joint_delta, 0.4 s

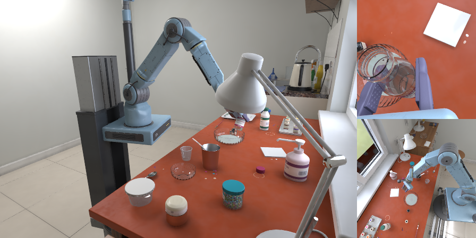R joints 20 39 7 108 69 36 44, 634 -40 162, 50 45 -74, 67 -74 1, 41. Torso joints 502. Base. Camera 603 -1033 446, -27 92 -28, 96 28 -2

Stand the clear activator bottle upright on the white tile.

R548638566344592573378494 B500500500
